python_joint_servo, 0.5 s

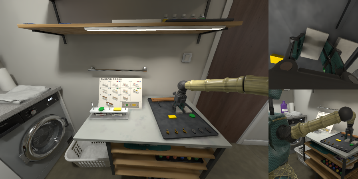R joints 140 56 24 95 -65 -69 25, 731 -532 26, 1 0 -100, -10 -99 0, 56. Torso joints 457. Base. Camera 141 -18 538, 89 -16 -43, -18 -98 0
arm.servo_j([2.445, 0.982, 0.426, 1.657, -1.136, -1.201, 0.430])
arm.gripper.move(0.056)
torso.move(0.457)
base.move(0.000, 0.000, 0.000)

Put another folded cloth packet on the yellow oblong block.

arm.servo_j([2.500, 0.914, 0.487, 1.691, -1.073, -1.267, 0.442])
arm.gripper.move(0.051)
